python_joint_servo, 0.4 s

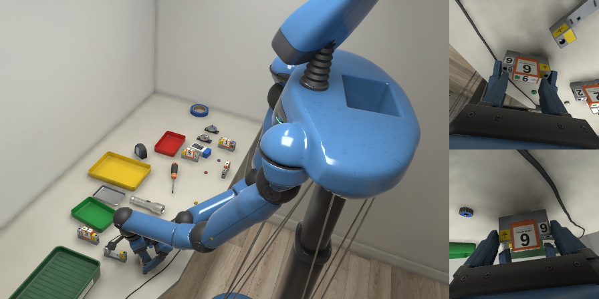R joints -35 -1 75 -8 -33 12, 478 44 843, 58 32 -74, -48 88 0, 94. L joints -16 23 58 14 -94 -135, 476 44 875, -29 -16 -94, 49 -87 0, 57. Torso joints 831. Base. Camera 179 1002 2158, 5 -80 -60, -98 -15 12
right.servo_j([-0.613, -0.015, 1.308, -0.136, -0.570, 0.201])
right.gripper.move(0.094)
left.servo_j([-0.284, 0.395, 1.008, 0.242, -1.646, -2.362])
left.gripper.move(0.057)
torso.move(0.831)
base.move(0.000, 0.000, 0.000)

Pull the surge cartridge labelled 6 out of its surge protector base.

right.servo_j([-0.612, 0.009, 1.261, -0.140, -0.546, 0.206])
left.servo_j([-0.283, 0.404, 0.978, 0.241, -1.623, -2.367])
